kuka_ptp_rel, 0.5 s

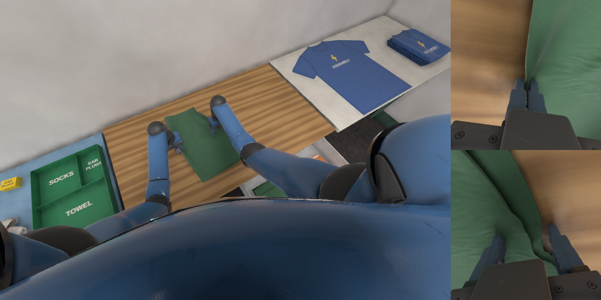R joints -14 32 57 3 -88 -4, 598 -74 175, -1 5 -100, 31 -95 -5, 64. L joints -3 12 88 11 -95 23, 522 152 183, 6 -19 -98, 31 -93 20, 7. Torso joints 709. Base. Camera 89 -13 973, 42 -9 -90, -20 -98 0

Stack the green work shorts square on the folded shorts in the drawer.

R: PTP_REL {A1 -0.20, A2 -0.13, A3 0.22, A4 0.57, A5 -0.06, A6 0.40}
R: GRIP(50.5)
L: GRIP(5.4)
